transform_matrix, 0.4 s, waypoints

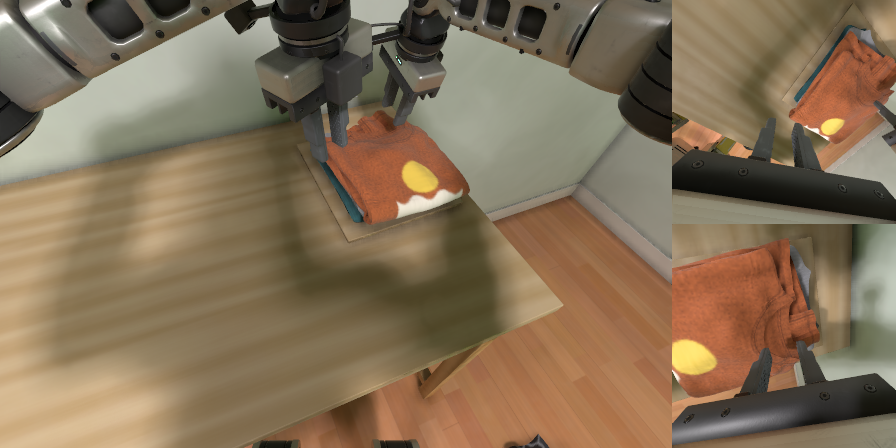R 640 -105 926, 23 10 -97, 89 38 25, 36. L 439 8 1009, 4 -10 -99, 71 -70 10, 24. Base. Head 0 52. Camera 115 0 1262, 62 0 -79, 0 -100 0
right matrix: -0.396 0.890 0.227 0.640 0.918 0.384 0.100 -0.105 0.002 0.248 -0.969 0.926; gripper: 0.036
left matrix: 0.703 0.710 0.043 0.439 0.710 -0.698 -0.098 0.008 -0.040 0.099 -0.994 1.009; gripper: 0.024
base: 0.000 0.000 0.000
head: -0.001 0.906

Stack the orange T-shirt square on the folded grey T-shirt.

right matrix: -0.396 0.889 0.230 0.648 0.918 0.383 0.101 -0.095 0.002 0.251 -0.968 0.876
head: -0.002 0.906
